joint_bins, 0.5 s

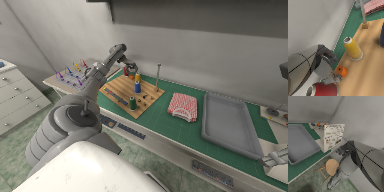R joints 133 59 -93 134 -69 102 -31, 349 -161 322, 0 0 -100, 54 -84 0, 104, tips 9 -10 133, 25 112 135, 7 113 135, -11 113 131. L joints 42 62 -10 54 84 -79 -49, 674 644 69, 0 0 -100, -83 56 0, 46, tips 13 -19 134, 26 -82 136, 7 -82 135, -11 -43 71. Torso joints 650. Base. Camera 119 53 552, 56 45 -70, 62 -78 0

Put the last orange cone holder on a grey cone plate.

128 128 128 128 128 128 128 255 128 128 128 128 128 128 128 128 128 128 128 128 127 121 127 116 126 134 118 86 129 124 128 128 133 128 128 133 128 128 128 128 128 128 128 128
